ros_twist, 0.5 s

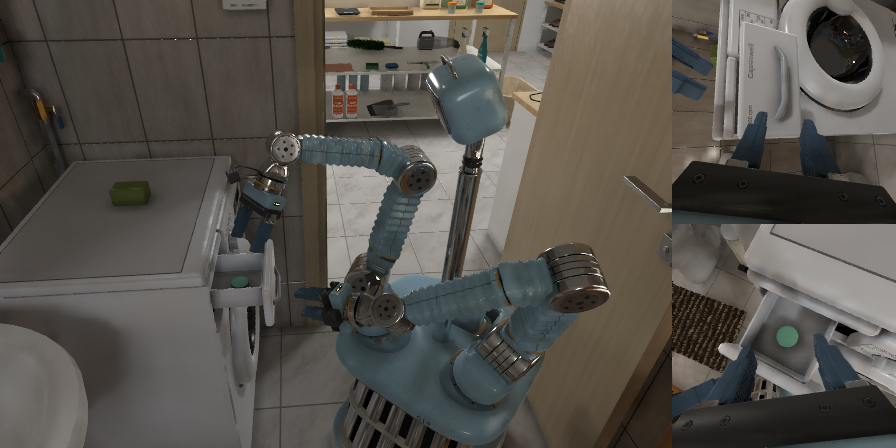R 356 -333 864, 51 -8 -86, -15 -99 0, 67. L 339 -175 756, 15 -94 -31, -5 31 -95, 40. Camera 883 366 1469, -64 -53 -55, -64 77 0

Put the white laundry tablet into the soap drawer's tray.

right_twist: {linear: {x: -0.062, y: -0.002, z: 0.043}, angular: {x: -0.04, y: -0.32, z: 0.06}}
right_gripper: {position: 0.070}
left_twist: {linear: {x: 0.000, y: 0.000, z: 0.000}, angular: {x: 0.00, y: 0.00, z: 0.00}}
left_gripper: {position: 0.040}
